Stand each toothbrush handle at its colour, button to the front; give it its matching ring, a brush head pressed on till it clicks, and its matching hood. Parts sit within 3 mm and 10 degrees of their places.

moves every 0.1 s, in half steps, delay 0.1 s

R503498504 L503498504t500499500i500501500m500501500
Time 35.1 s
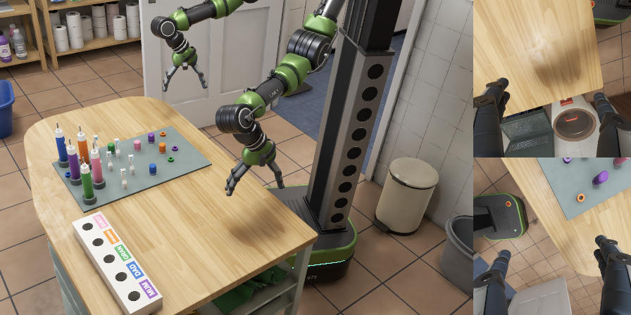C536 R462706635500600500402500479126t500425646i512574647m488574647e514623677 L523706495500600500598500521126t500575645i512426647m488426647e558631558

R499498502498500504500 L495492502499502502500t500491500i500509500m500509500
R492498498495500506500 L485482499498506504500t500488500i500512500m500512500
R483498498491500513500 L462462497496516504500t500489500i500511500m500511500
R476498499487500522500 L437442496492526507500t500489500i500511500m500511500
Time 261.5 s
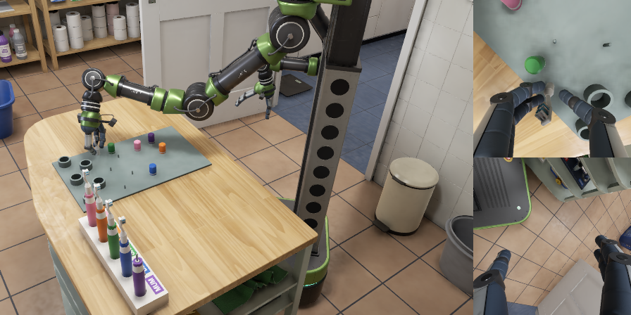C536 R532763697464593504408463511126t500425646i512574647m488574647e621695687 L392739574501600507484507402021t500519645i512481646m488481646e479694586

Lt500501500i500500501m500500501
Lt500502501i500499500m500499500
hold
Lt500497501i500505500m500505500
Li500504500m500504500
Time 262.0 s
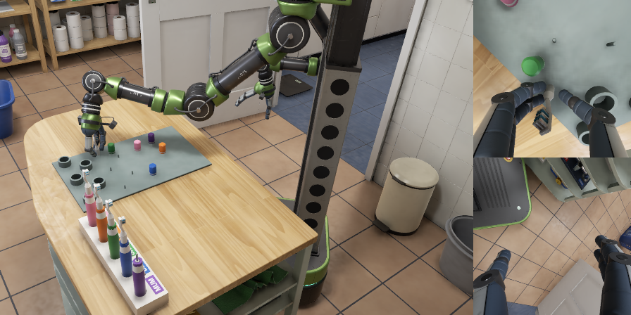C536 R532763697464593504408463511126t500425646i512574647m488574647e621695687 L392740574501600507484507402020t500519645i512482646m488482646e479694586

Lt500495500i500504500m500504500
Lt500495500i500500501m500505500
Lt500495500i500499500
Lt500495500m500505500
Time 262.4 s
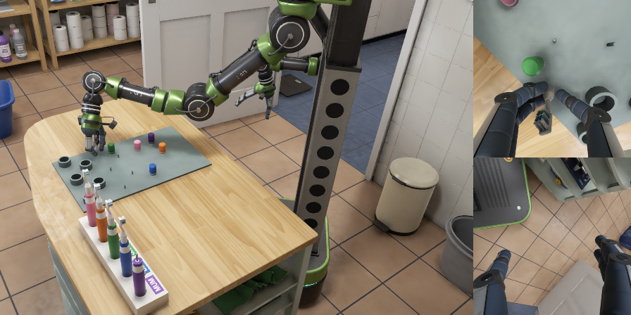C536 R532763697464593504408463511126t500425646i512574647m488574647e621695687 L392740574501600507484507402010t500513646i512485647m488487647e479694586

Lt500495500m500505500
Lt500500499m500506500
Lt500501499m500507499
Lt500496499i500502500m500503499
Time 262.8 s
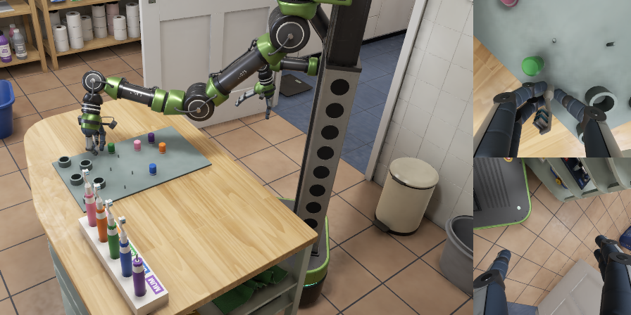C536 R532763697464593504408463511126t500425646i512574647m488574647e621695687 L392740574501600507484507402007t500511646i512484647m488490648e479694586

Lt500492498i500505499m500504498
Li500505498m500504497
Li500506498
Lt500494498m500504498
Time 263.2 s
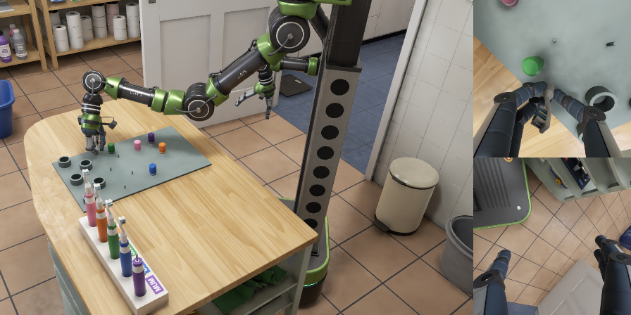C536 R532763697464593504408463511126t500425646i512574647m488574647e621695687 L392740574501600507484507402003t500508645i512484647m488493646e479694586

Lm500503499
Li500507498
hold
hold
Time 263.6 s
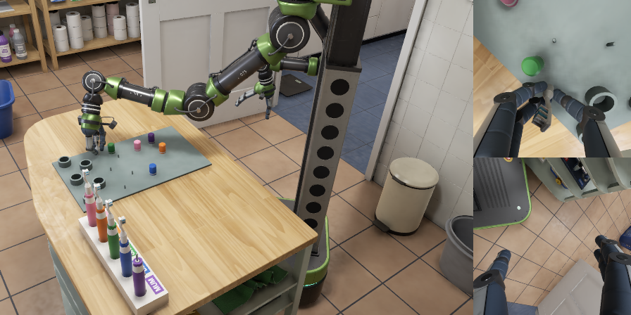C536 R532763697464593504408463511126t500425646i512574647m488574647e621695687 L392740574501600507484507402002t500508645i512484647m488493646e479694586

L502484500
L504466499
L513434490
L525412477
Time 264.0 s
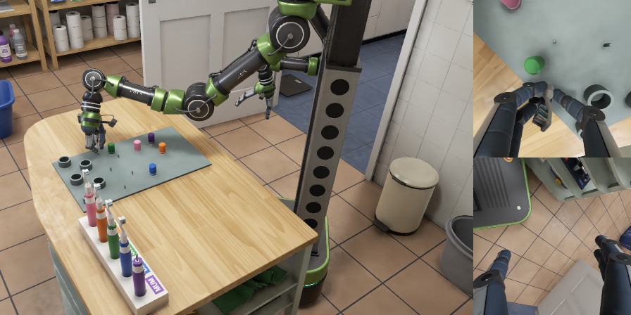C536 R532763697464593504408463511126t500425646i512574647m488574647e621695687 L392734573501600507484507402002t500508645i512484647m488493646e479694586

L546402456
L565408436
L579420418t500493497i500508497
L585432408t500492497m500504499
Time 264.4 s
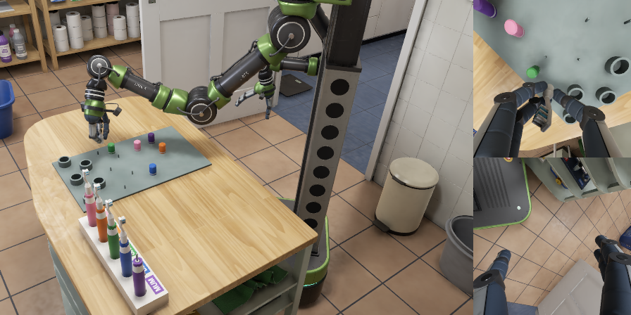C536 R532763697464593504408463511126t500425646i512574647m488574647e621695687 L403719563501600507484507402002t500508645i512484647m488493646e483697582

L586440402t500492496i500509496
L584446398
L582450396498502498500i500509497
L581454392
